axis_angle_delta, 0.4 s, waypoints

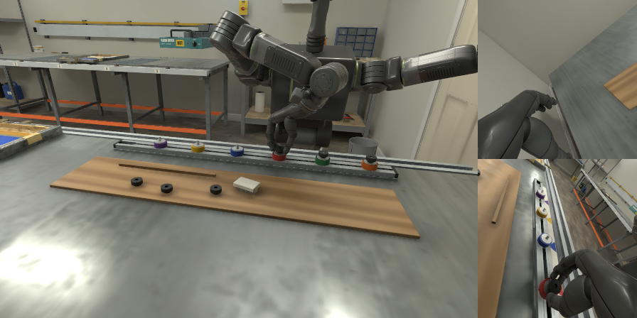R 472 -75 46, 0 0 -100, -52 -85 0, 21, tips 15 28 124, 24 64 126, 6 64 126, -10 43 56, -22 41 51. L 504 383 333, 0 0 -100, -100 0 0, 96, tips 15 12 123, 21 -106 124, 4 -106 125, -13 -107 122, -28 -104 102. Base. Camera 1186 -51 337, -89 -17 -42, -20 98 2

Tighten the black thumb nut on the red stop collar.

right position: -0.1 0.0 0.1; rotation: 0.00 -0.01 1.00 38.3; gripper: 3.1; thumb: 0.0 -0.5 0.0; index: 0.0 0.6 0.0; middle: 0.0 0.7 0.0; ring: 0.0 -0.2 0.2; little: 0.1 -0.1 0.1
left position: 0.0 0.0 0.0; rotation: 0.98 0.13 -0.13 0.2
base: 0.0 0.0 0.0
